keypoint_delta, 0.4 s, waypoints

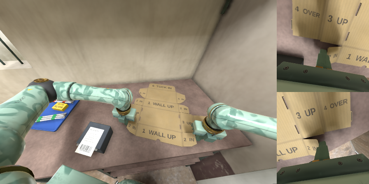R 302 492 182, 1 100 0, 97 -1 -23, 0. L -69 491 266, 0 100 0, 97 0 -24, 0. Base. Head 15 43. Camera 1376, 0 68 73, 100 0 0

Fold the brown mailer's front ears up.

R455471510499500501499500501 L545471490499500499499500499 B500500500
